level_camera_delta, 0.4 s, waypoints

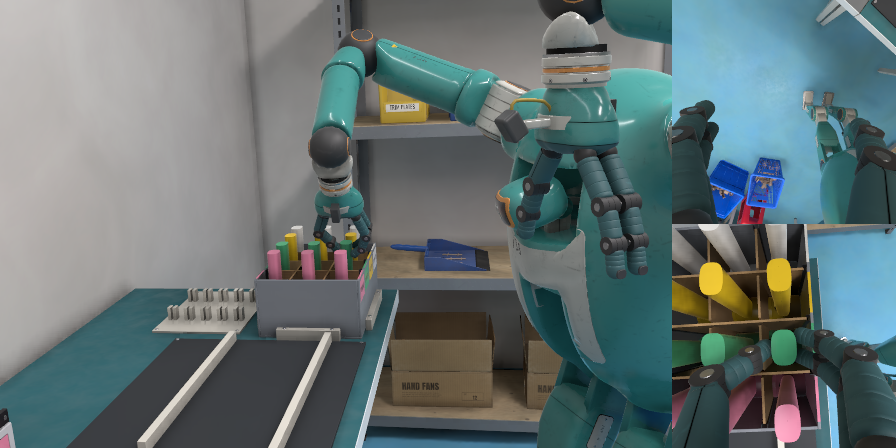R 0 352 1316, 8 88 46, 98 1 -18, 18, tips 0 -18 145, 12 17 146, -12 17 146. L 217 181 655, 0 100 0, -34 0 94, 126, tips 0 75 145, 12 -74 147, -12 -74 147. Base. Camera 497, -1 23 97, 100 5 0

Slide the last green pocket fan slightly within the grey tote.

R501501501498500499485t500505499i500496499m500498500 L500500500 B500500500
